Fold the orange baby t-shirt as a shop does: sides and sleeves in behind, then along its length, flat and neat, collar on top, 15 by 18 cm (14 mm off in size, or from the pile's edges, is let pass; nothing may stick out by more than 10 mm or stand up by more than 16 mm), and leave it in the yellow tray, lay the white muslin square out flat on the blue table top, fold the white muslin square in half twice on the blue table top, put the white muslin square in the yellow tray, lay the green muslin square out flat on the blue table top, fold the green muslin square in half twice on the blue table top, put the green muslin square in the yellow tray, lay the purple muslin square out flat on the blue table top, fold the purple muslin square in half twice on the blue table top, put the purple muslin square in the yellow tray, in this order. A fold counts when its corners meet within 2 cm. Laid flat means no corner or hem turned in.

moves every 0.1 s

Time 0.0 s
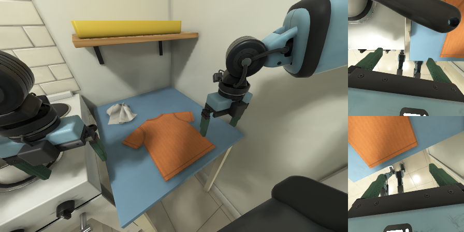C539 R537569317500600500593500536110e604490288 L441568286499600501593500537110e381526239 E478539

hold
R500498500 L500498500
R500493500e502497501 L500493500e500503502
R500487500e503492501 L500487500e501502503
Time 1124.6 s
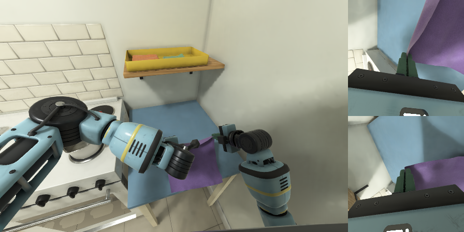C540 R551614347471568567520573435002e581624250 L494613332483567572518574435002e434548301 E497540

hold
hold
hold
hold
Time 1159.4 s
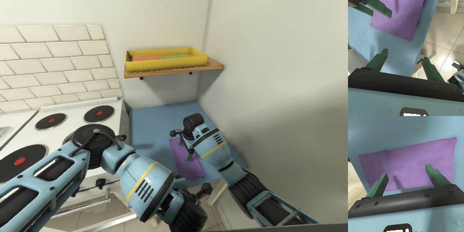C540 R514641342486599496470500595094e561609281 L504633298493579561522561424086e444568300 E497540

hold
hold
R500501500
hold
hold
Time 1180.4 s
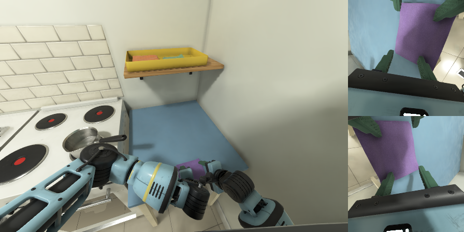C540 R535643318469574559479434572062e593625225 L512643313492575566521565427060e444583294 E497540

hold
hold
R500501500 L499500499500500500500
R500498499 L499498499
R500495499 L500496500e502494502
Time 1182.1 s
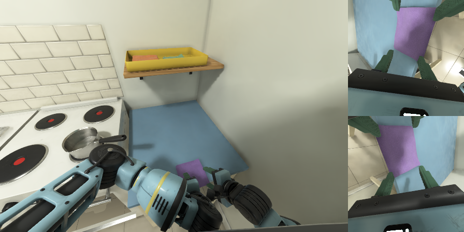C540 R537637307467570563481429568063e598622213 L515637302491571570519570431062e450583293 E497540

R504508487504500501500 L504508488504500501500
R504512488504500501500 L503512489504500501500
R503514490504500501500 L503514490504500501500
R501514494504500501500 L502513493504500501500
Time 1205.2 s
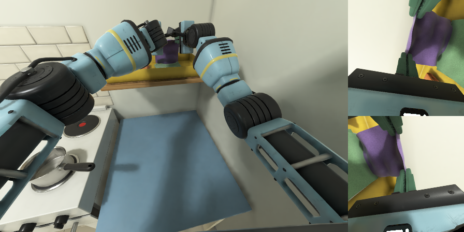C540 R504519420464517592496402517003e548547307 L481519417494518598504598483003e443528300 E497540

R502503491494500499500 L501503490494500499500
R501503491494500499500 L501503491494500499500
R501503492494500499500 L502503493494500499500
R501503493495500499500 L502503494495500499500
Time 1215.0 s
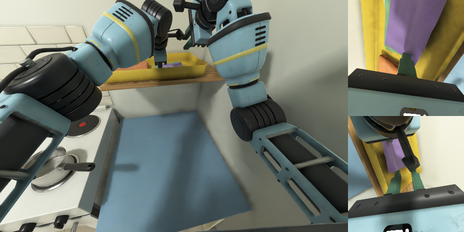C540 R511518383467556576488418556026e554552308 L484542394493579561516562423000e449525299 E497540

hold
hold
hold
hold
L500501499
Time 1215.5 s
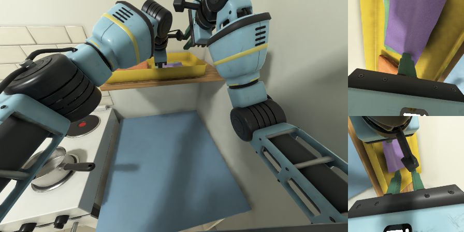C540 R511518383467556576488418556026e554552308 L484542394493579561516562423000e449525299 E497540

L500501498
L500500498
L500500498
L500500497
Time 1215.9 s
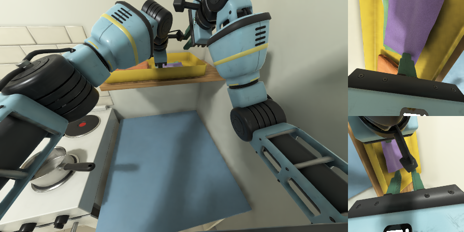C540 R511518383467556576488418556026e554552308 L484542393493579561516562423000e447525299 E497540

L500500497
L500500498
L501500498
hold
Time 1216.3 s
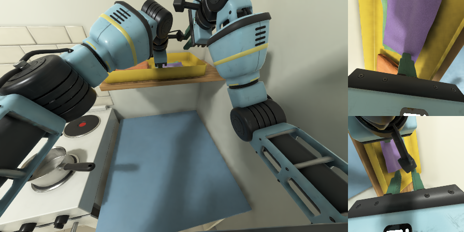C540 R511518383467556576488418556026e554552308 L484542392493579561516562423000e446525299 E497540

L500500499
hold
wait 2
L500499500
L500497500
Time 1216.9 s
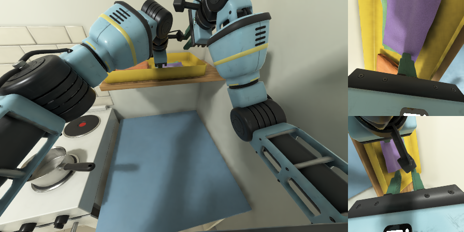C540 R511518383467556576488418556026e554552308 L484542392493579561516562423000e445525300 E497540

L499496500
L499497501
L498499502
L499501503
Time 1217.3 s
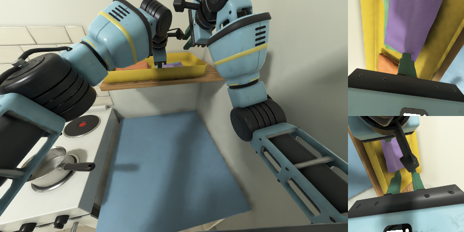C540 R511518383467556576488418556026e554552308 L483541392493579561516562423000e446525299 E497540

L499502503
L500503501
L500503500
L500503500
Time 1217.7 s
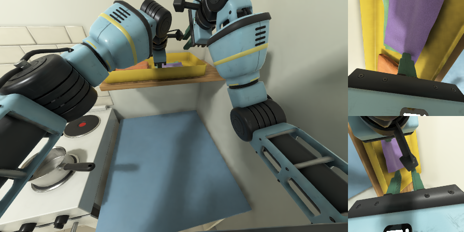C540 R511518383467556576488418556026e554552308 L483542393493579561516562423000e446525299 E497540

L500503500
L500502500
hold
L500500500
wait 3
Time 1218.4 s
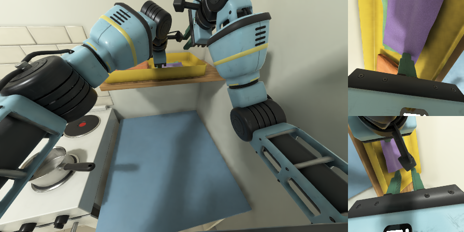C540 R511518383467556576488418556026e554552308 L483543393493579561516562423000e446526300 E497540

L500500499
L500501498e496497500
L500501498
L500500498
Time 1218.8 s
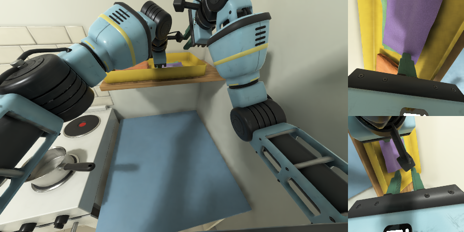C540 R511518383467556576488418556026e554552308 L483543392493579561516562423000e445525300 E497540

R500500500 L500501497
L500501497
L500500498
L501500498
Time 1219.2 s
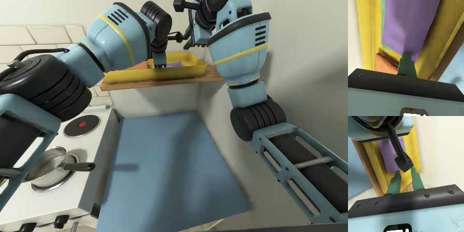C540 R511518383467556576488418556026e554552308 L483543391493579561516562423000e443525300 E497540

hold
L500500499
hold
hold
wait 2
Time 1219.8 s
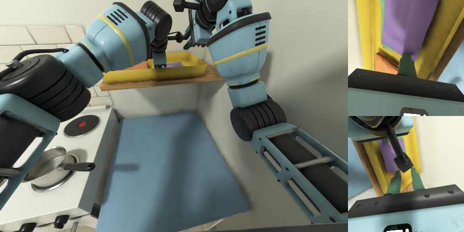C540 R511518383467556576488418556026e554552308 L483543391493579561516562423000e442525300 E497540

L500502499
L500503499
L500503499
hold
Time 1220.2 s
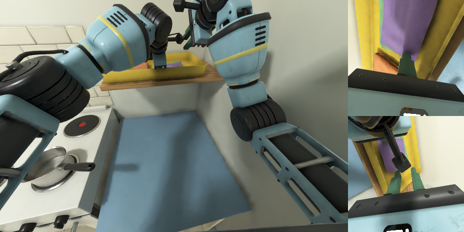C540 R511518383467556576488418556026e554552308 L483544390493579561516562423000e442526300 E497540

L501501499
hold
L500499499
L500497500
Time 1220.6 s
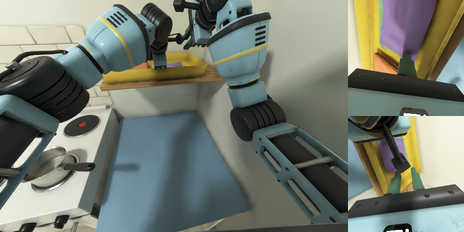C540 R511518383467556576488418556026e554552308 L484544390493579561516562423000e441526300 E497540

L500494501
L500493501
L500494502
L499497503
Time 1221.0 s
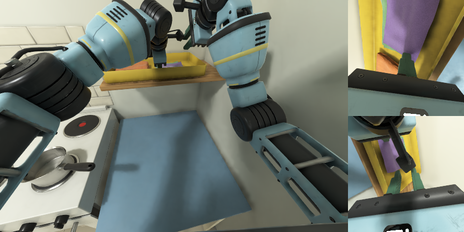C540 R511518383467556576488418556026e554552308 L484542391493579561516562423000e443524300 E497540

L499499505
L499499506
L499500504
L499501502
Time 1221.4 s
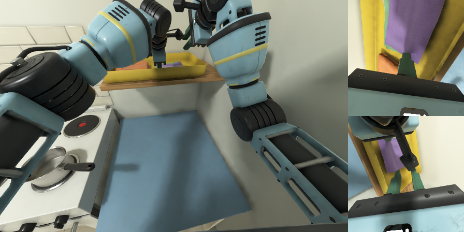C540 R511518383467556576488418556026e554552308 L483541393493579561516562423000e446524299 E497540

L500503501
L500505501
hold
L500502500
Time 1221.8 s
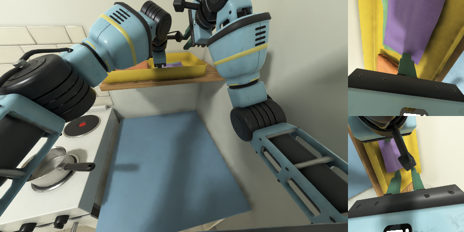C540 R511518383467556576488418556026e554552308 L483543393493579561516562423000e445525299 E497540

L500501498
L500501497
L500501497
L501501496
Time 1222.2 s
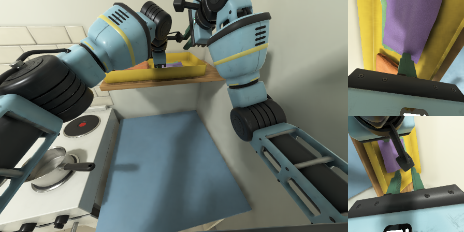C540 R511518383467556576488418556026e554552308 L483543392493579561516562423000e444525300 E497540

L501501497
L501501497
hold
L500501498
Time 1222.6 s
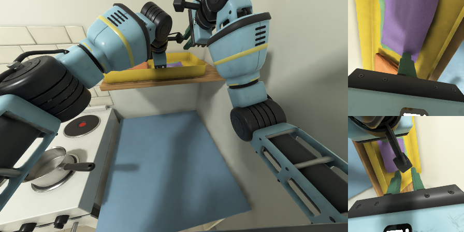C540 R511518383467556576488418556026e554552308 L483544391493579561516562423000e442526300 E497540

L500501498
L500502498
hold
L501501499
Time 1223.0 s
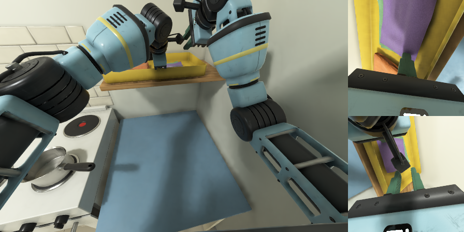C540 R511518383467556576488418556026e554552308 L484544390493579561516562423000e441526300 E497540

L501501499
hold
hold
hold
L500498500
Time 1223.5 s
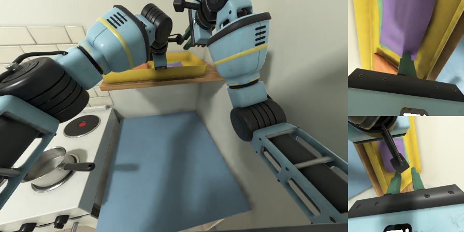C540 R511518383467556576488418556026e554552308 L484545390493579561516562423000e441526300 E497540

L500496500
L500495500
L500494500
L500492500
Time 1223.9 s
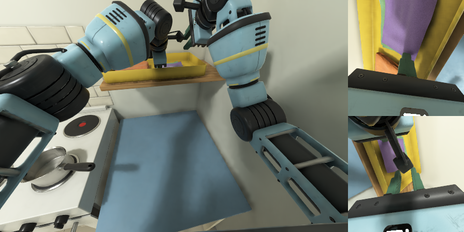C540 R511518383467556576488418556026e554552308 L484542390493579561516562423000e442525300 E497540

L501490500500500500510
L501489500500500500506
L502486499501501499513
L504482496503502497500
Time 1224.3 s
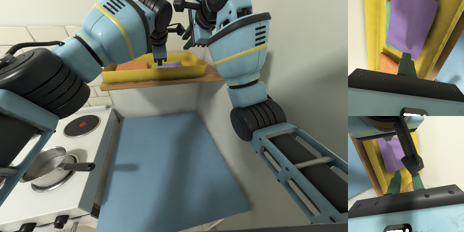C540 R511518383467556576488418556026e554552308 L484537389494578562515562423000e444523299 E497540

L506480494504503496520
L506480492505503497500
L505480491506503498503
L504481491507502500500e486492498
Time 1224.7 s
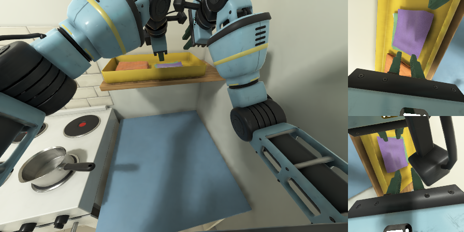C540 R511518383467556576488418556026e554552308 L487529386500574568515567427023e438520298 E497540

L503482491507501501500e488491497
L502484491507500501500e489492497
L502485492508500501503
L501487493508500502500
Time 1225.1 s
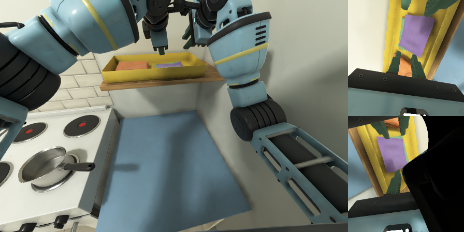C540 R511517383467556576488418556026e554552308 L488521382499564577513576436026e433517297 E497540

L501490494507500502500
L501491495507500501500
L501492495506500501500
hold
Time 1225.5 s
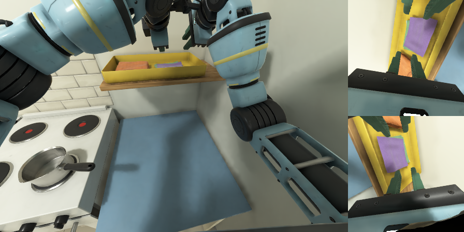C540 R511518383467556576488418556026e554552308 L488518380498558582512581443026e430516296 E497540

hold
hold
R499499497501500500505 L499500497502500500505
R497498494503500501514 L497499493503500501513
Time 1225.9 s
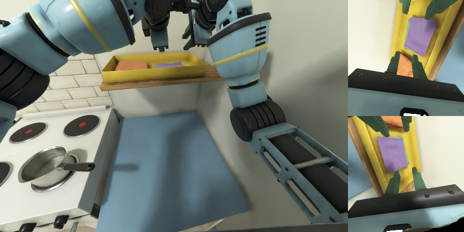C540 R511517382467556576489417555037e554552308 L488517379497555583511583445037e429516296 E497540

R496498491504500501500 L494498490504500501500
R495498489505500501510 L494497489505500501511
R495498487506500501500 L492497487505500501500
R494497486506500501512 L492497485506500501512
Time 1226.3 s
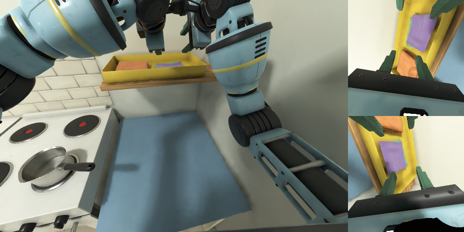C540 R509516377466549580490413548057e554557308 L485516373497549587510587451057e422516295 E497540

R493497485506500501500 L491496484507500501500
R493496483507500502512 L491497483507500502512
R493497483508500502500 L490497483507500502500
R493497483508500501512 L490497482507500502512
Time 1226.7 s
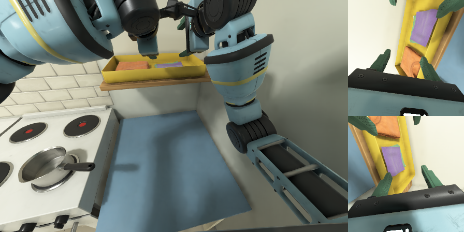C540 R506515370465539585492408538081e554563307 L481515366496539592508592461081e414517294 E497540

R493497483507500501500 L490496482507500502500
R493496483507500502511 L491496483507500501510e485497493
R493496484507500502500 L491497484507500501500
R493497485507500501508 L492497484507500501508
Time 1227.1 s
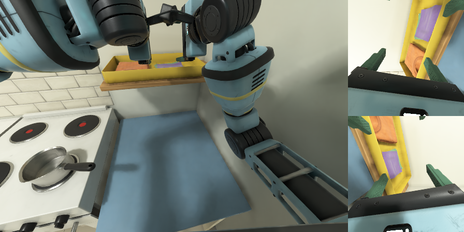C540 R503514363464528589494404528104e554568306 L477514359495529596506596472103e407516291 E497540

R494498486506500501500 L493499486506500501500
R495497488505500501505 L493498488505499501506
R496498490504500501500 L494498490504500501500
R497499492503500501500 L496498492503500501500
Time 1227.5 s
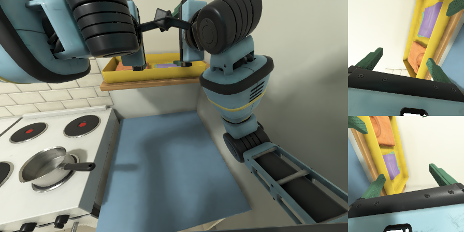C540 R501513358464521591496402521110e554571305 L474513354495522598505598479110e403517289 E497540

R498499496502500500500 L498499496
hold
L500500500
hold
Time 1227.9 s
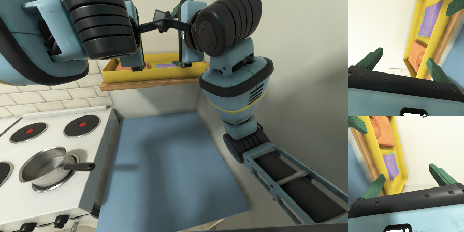C540 R501513357464520591496402520110e554571305 L474513353494521598504598479110e402517289 E497540

hold
hold
hold
hold
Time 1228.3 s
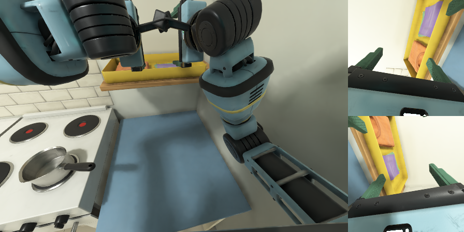C540 R501513358464520591496402520110e554571305 L474513353494521598504598479110e402517289 E497540

hold
hold
hold
hold
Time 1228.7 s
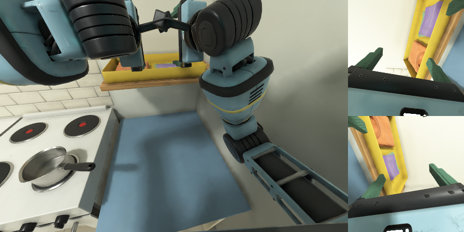C540 R501513358464520591496402520110e554571305 L474513353494521598504598479110e402517289 E497540

done
